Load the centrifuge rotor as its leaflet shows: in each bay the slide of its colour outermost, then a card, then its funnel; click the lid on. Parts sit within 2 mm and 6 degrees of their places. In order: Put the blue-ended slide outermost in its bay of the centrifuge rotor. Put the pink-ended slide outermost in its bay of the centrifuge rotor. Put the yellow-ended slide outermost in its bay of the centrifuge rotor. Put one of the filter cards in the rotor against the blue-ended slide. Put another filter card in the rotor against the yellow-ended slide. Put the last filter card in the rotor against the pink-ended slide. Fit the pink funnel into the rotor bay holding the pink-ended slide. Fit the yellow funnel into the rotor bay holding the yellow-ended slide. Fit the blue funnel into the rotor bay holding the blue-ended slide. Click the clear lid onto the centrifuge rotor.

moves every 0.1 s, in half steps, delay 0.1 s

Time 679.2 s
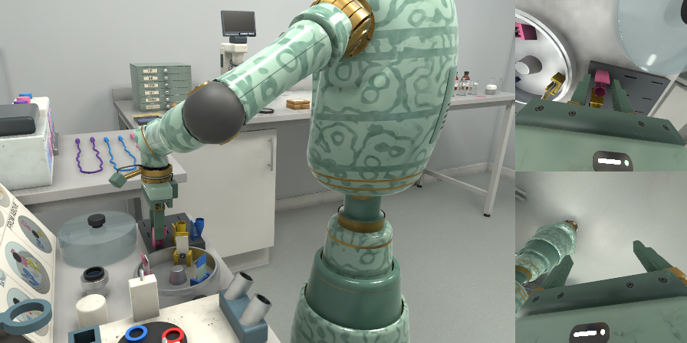C519 R585549646500600500541500591110e525506608 L442606450493600496457500591037e484527397

hold
hold
L500500500500500500484
hold
hold
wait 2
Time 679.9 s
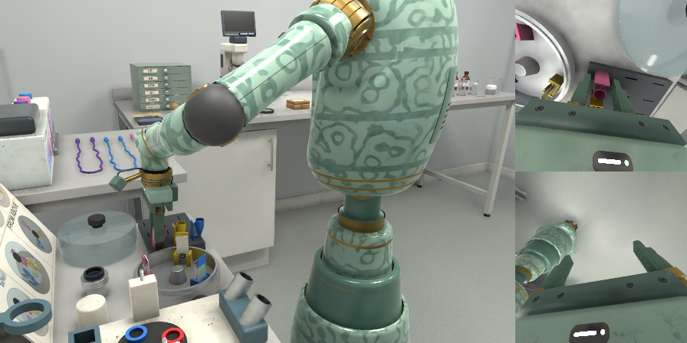C519 R585549646500600500540500591110e525506608 L442607450494600496457500591032e484527397

hold
L502492501
L502482501
L500468500
L501454498
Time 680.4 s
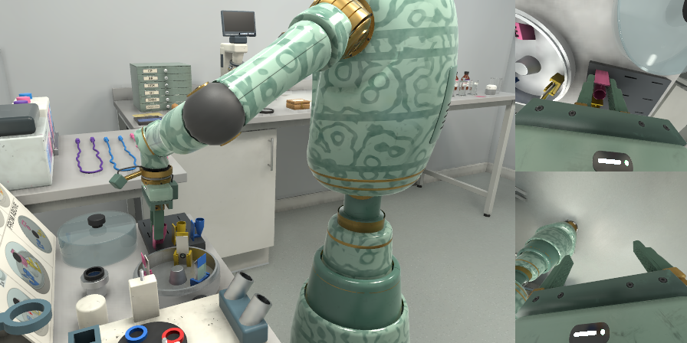C519 R585549646500600500541500591110e525506608 L442604450493600496458500591024e484525396

L498438499
L498422499
L503418486
L511428461500498500500
L516450433500496500500
